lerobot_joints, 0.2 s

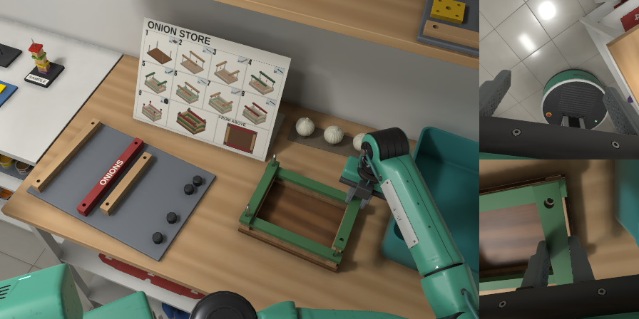R joints 101 118 -91 111 -90 99 42, 267 -671 137, 2 3 -100, -75 -66 -4, 23. L joints 100 42 -90 88 97 -97 46, 646 251 211, 0 0 -100, 0 -100 0, 110. Torso joints 616. Base. Camera -114 -180 1060, 52 -25 -81, -40 -91 2
{"right_j1.pos": 100.6, "right_j2.pos": 118.5, "right_j3.pos": -90.7, "right_j4.pos": 111.4, "right_j5.pos": -89.5, "right_j6.pos": 98.6, "right_j7.pos": 41.9, "right_grip.pos": 21, "left_j1.pos": 100.4, "left_j2.pos": 42.1, "left_j3.pos": -90.0, "left_j4.pos": 87.9, "left_j5.pos": 97.5, "left_j6.pos": -97.2, "left_j7.pos": 46.3, "left_grip.pos": 100, "t1.pos": 616.0, "forward.pos": 0.0, "left.pos": 0.0, "turn_left.pos": 0.0}

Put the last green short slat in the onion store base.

{"right_j1.pos": 101.1, "right_j2.pos": 118.0, "right_j3.pos": -92.0, "right_j4.pos": 110.3, "right_j5.pos": -88.9, "right_j6.pos": 98.8, "right_j7.pos": 41.5, "right_grip.pos": 0, "left_j1.pos": 100.5, "left_j2.pos": 42.0, "left_j3.pos": -90.0, "left_j4.pos": 87.8, "left_j5.pos": 97.5, "left_j6.pos": -97.3, "left_j7.pos": 46.3, "left_grip.pos": 100, "t1.pos": 614.5, "forward.pos": 0.0, "left.pos": -0.2, "turn_left.pos": 0.0}
